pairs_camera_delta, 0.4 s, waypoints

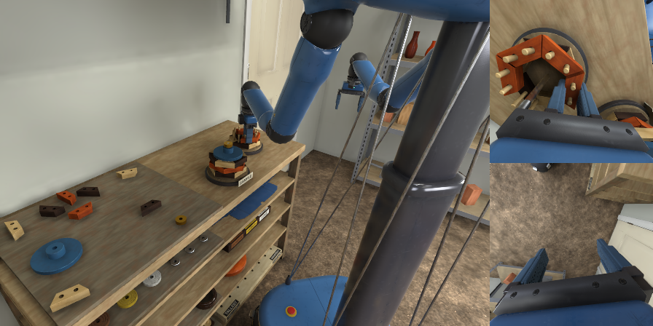R 511 -275 1422, -5 87 50, -96 -17 20, 94. L 13 -111 1298, -5 86 51, 26 51 -82, 25. Base. Camera 613, 5 -87 -49

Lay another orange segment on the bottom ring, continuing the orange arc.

R: position x=+0 y=+0 z=+0 | L: position x=+0 y=+8 z=+4 rotation rx=+0.2 ry=+0.0 rz=+0.1 grip=-25 | base forward=+0 left=+0 turn_left=+0.0
